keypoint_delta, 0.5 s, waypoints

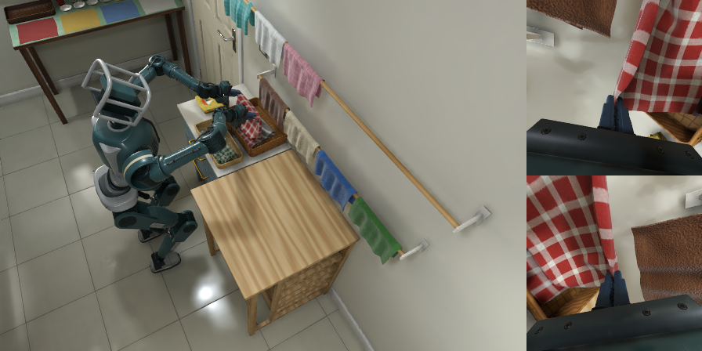R -6 1317 1327, 76 46 46, 39 -89 25, 4. L -91 1299 1475, 76 45 46, -39 89 -23, 4. Base. Camera 1510, 3 81 59, 100 -3 0

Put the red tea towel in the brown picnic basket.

R565551539510478506506477504 L567550540508482507506471507
